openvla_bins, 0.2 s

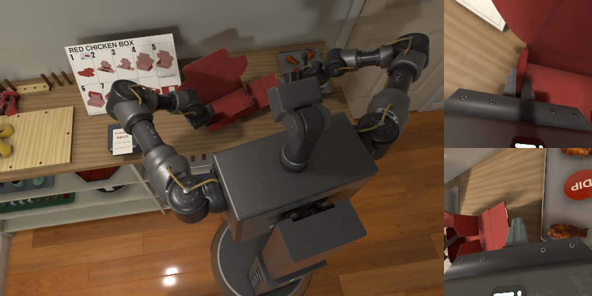R 255 -283 1422, -49 -2 87, 86 -14 48, 0. L -89 -152 1411, -3 -18 98, 90 -44 -5, 9. Base. Camera 1226, -3 -44 -90

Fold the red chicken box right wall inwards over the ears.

122 130 126 128 128 128 1 129 128 128 126 125 130 0 128 128 128
